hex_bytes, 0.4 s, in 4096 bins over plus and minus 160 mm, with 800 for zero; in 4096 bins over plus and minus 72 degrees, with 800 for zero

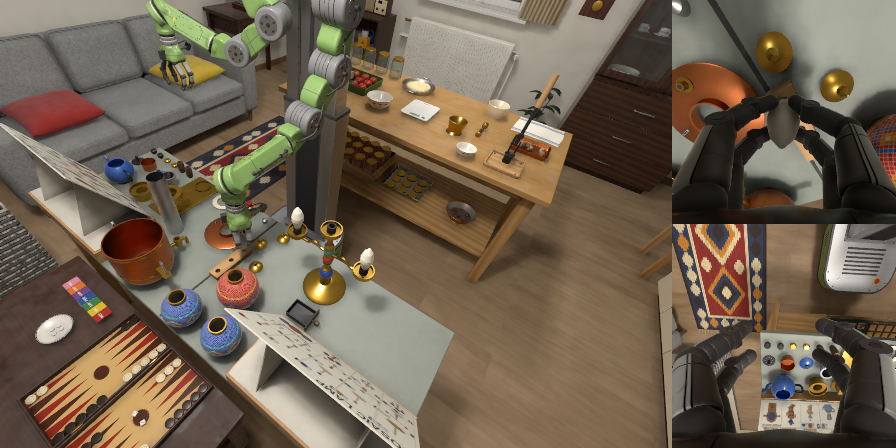R -592 601 1317, 0 100 0, 87 0 -50, 65, tips 18 -40 146, 18 40 146, -18 40 146, -18 -40 146. L -231 813 672, 0 100 0, 42 0 -91, 9, tips 19 11 146, 18 -13 146, -18 -14 146, -18 13 146. Base. Camera 883, 7 72 69, 100 -10 0

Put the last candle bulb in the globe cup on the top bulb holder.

8008008008008008007BD8008008008008008008008008008008008008BD90F4C87FF804619FFF800800800800800800800800800800800800800800800
